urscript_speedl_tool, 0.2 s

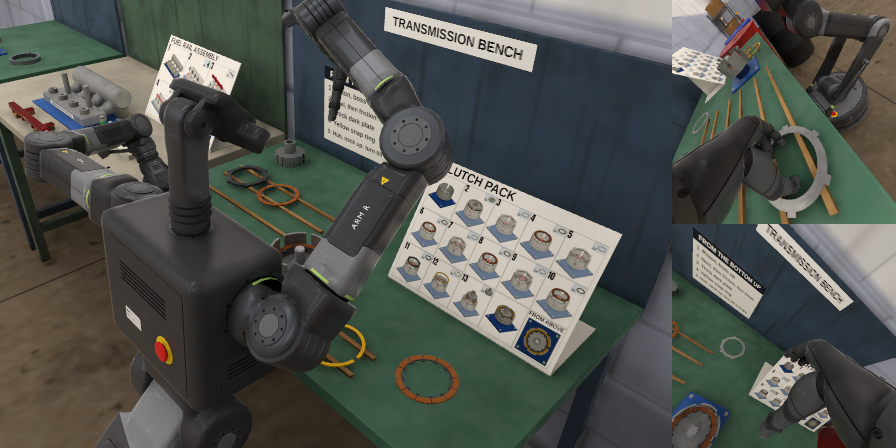R 44 441 1095, 0 100 0, 72 0 69, 96, tips 15 -12 123, 21 106 124, 4 106 125, -13 107 122, -28 104 102. L -458 848 1355, 0 100 0, -70 0 71, 32, tips 15 -15 124, 15 -79 126, 6 -44 75, -10 -40 66, -22 -39 59. Base. Camera 1713, 1 55 84, 100 -2 0

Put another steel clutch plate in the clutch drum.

speedl(in_tool([0.000, 0.000, 0.000, 0.00, 0.00, 0.00]), a=5) # right
rq_move(0) # right
set_thumb([0.000, 0.000, 0.000]) # right
set_index([0.000, 0.000, 0.000]) # right
set_middle([0.000, 0.000, 0.000]) # right
set_ring([0.000, 0.000, 0.000]) # right
set_little([0.000, 0.000, 0.000]) # right
speedl(in_tool([0.000, 0.000, 0.000, 0.00, 0.00, 0.00]), a=5) # left
rq_move(109) # left
set_thumb([-0.016, 0.103, 0.000]) # left
set_index([-0.010, -0.074, -0.005]) # left
set_middle([-0.005, 0.011, -0.048]) # left
set_ring([0.000, 0.010, -0.035]) # left
set_little([0.004, 0.006, -0.025]) # left
set_base([0.000, 0.000, 0.00])
